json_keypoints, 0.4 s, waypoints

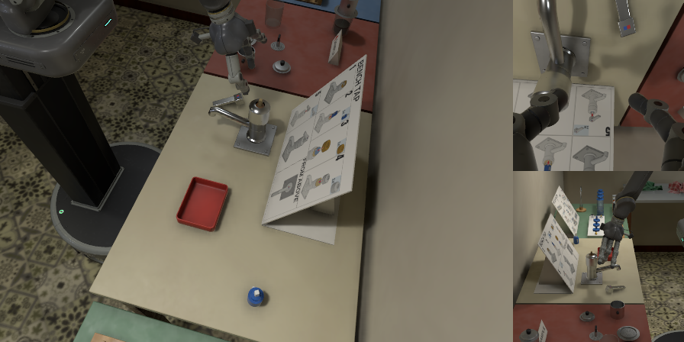R 546 106 173, 37 7 -93, -8 100 5, 74, tips 0 -50 175, 30 125 157, 0 48 178, -30 125 157. Camera 695 -588 786, -7 54 -84, 97 24 8
{"arm": {"points": [501.6, 97.4, 283.8, 549.4, 59.5, 170.2, 541.7, 153.3, 174.8], "thumb": [0.0, -49.6, 175.5], "index": [30.3, 124.8, 156.5], "middle": [0.0, 48.0, 178.0], "ring": [-30.3, 124.8, 156.5]}}

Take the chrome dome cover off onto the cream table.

{"arm": {"points": [551.5, 47.7, 297.3, 585.1, -2.8, 183.5, 601.3, 90.7, 186.3], "thumb": [0.0, -50.1, 175.5], "middle": [0.0, 48.3, 178.0]}}
